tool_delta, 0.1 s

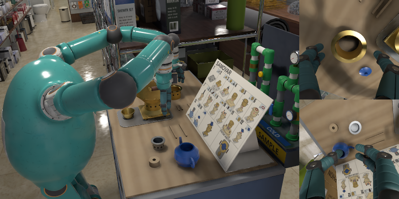R 22 515 913, 0 100 1, 13 -1 99, 28, tips 0 -23 145, 12 22 146, -12 22 147. L 83 641 1390, -1 100 0, -70 0 -72, 113, tips 0 66 145, 12 -65 147, -12 -65 147. Base. Camera 727, -3 46 89, 100 7 0

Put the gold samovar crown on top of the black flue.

R500500499501500500501t500499500i500501500m500500500 L499499500500500500499t500500500i500499501m500500500 B500500500
